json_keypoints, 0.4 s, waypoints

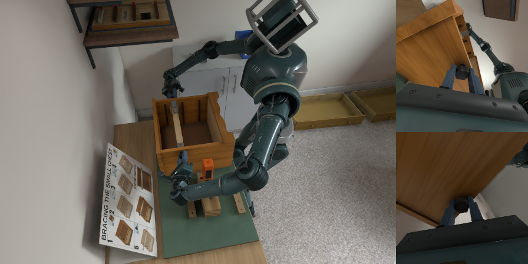R 515 -68 979, -25 97 -1, -75 -19 63, 29. L 415 316 979, 6 -99 -13, -53 -14 84, 29. Base. Camera 297 946 1850, 5 -67 -75, -100 -8 0
{"right": {"points": [544.5, -184.3, 979.8, 533.0, -63.4, 963.7, 496.5, -72.6, 994.6]}, "left": {"points": [407.1, 435.2, 994.1, 401.9, 313.0, 999.2, 427.6, 319.9, 958.5]}, "base": [0.0, 0.0, 0.000]}

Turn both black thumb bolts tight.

{"right": {"points": [544.6, -185.2, 979.3, 518.3, -68.1, 955.9, 512.0, -69.6, 1002.1]}, "left": {"points": [391.4, 430.8, 1005.9, 393.3, 310.6, 983.8, 436.9, 322.5, 972.2]}, "base": [-0.1, 0.3, 0.000]}
